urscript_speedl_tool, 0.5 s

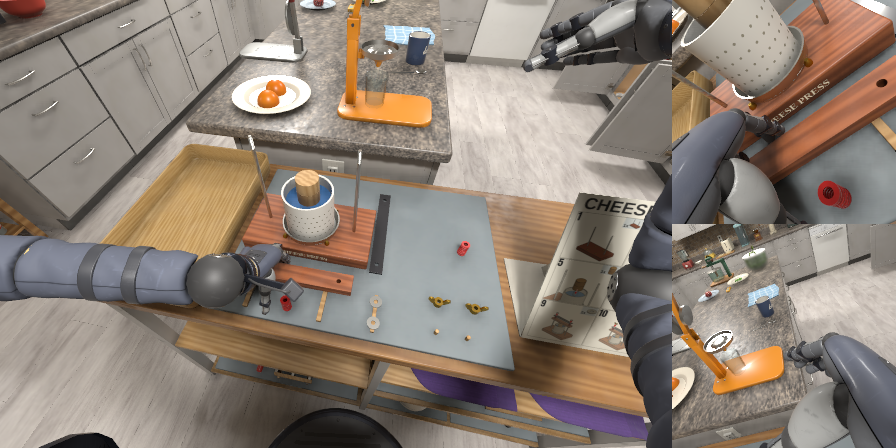R 292 160 450, -67 58 46, 57 0 82, 96, tips 15 -12 123, 21 106 124, 4 106 125, -13 107 122, -28 104 102. L -129 551 292, 0 100 0, -20 0 -98, 96, tips 15 12 123, 23 -106 124, 6 -107 125, -10 -40 67, -22 -39 60. Base. Head 2 51. Camera 599, 0 77 63, 100 0 0

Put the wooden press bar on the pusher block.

speedl(in_tool([0.000, 0.000, 0.000, 0.00, 0.00, 0.00]), a=5) # right
rq_move(0) # right
set_thumb([0.000, 0.000, 0.000]) # right
set_index([0.000, 0.000, 0.000]) # right
set_middle([0.000, 0.000, 0.000]) # right
set_ring([0.000, 0.000, 0.000]) # right
set_little([0.000, 0.000, 0.000]) # right
speedl(in_tool([-0.001, 0.017, 0.000, 0.00, 0.00, 0.00]), a=5) # left
rq_move(0) # left
set_thumb([0.000, 0.000, 0.000]) # left
set_index([0.000, 0.000, 0.000]) # left
set_middle([0.000, 0.000, 0.000]) # left
set_ring([0.000, 0.000, 0.000]) # left
set_little([0.000, 0.000, 0.000]) # left
set_base([0.000, 0.000, 0.000])
set_head([0.00, 0.00])
